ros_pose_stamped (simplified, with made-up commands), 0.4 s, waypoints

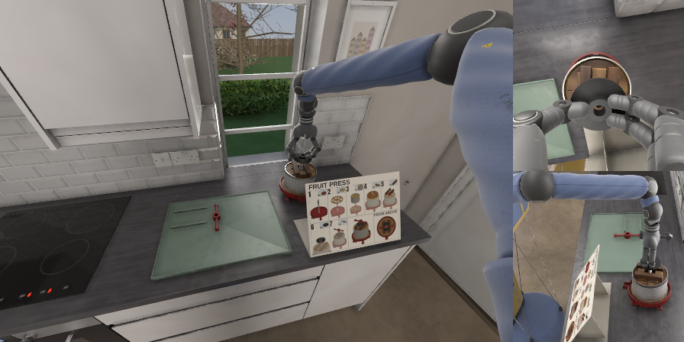R 941 -246 1142, -1 -5 -100, -3 -100 5, 25, tips 0 -25 158, 15 23 160, -15 23 161. Base. Camera 148 -7 1625, 81 -1 -58, -1 -100 0
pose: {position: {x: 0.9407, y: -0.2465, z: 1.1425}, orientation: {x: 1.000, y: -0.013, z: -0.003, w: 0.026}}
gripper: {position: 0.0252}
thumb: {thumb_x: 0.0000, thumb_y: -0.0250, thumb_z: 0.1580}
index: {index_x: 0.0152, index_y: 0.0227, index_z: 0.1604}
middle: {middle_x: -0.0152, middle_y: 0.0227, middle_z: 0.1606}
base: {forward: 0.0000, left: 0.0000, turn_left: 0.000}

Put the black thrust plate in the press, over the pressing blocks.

pose: {position: {x: 0.9396, y: -0.2464, z: 1.1263}, orientation: {x: 1.000, y: -0.013, z: -0.003, w: 0.027}}
gripper: {position: 0.0105}
thumb: {thumb_x: 0.0000, thumb_y: -0.0100, thumb_z: 0.1504}
index: {index_x: 0.0152, index_y: 0.0092, index_z: 0.1544}
middle: {middle_x: -0.0152, middle_y: 0.0077, middle_z: 0.1526}
